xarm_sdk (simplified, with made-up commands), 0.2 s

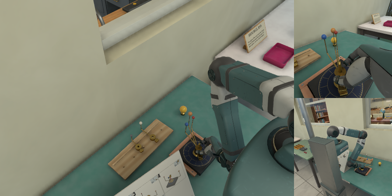R 354 -94 77, 61 27 -75, 41 -91 0, 13, tips 15 28 124, 15 67 125, 7 45 63. Base. Camera 94 458 1062, 49 -46 -74, -71 -71 -3
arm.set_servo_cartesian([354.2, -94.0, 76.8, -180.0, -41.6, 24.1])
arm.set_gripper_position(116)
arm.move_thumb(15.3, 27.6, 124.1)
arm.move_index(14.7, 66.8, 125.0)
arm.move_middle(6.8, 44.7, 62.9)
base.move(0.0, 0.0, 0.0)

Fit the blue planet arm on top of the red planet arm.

arm.set_servo_cartesian([354.2, -94.0, 78.7, -180.0, -41.5, 24.1])
arm.set_gripper_position(103)
arm.move_thumb(15.3, 26.6, 124.1)
arm.move_index(14.7, 67.8, 125.0)
arm.move_middle(6.8, 43.9, 63.4)
base.move(0.2, 0.0, 0.0)
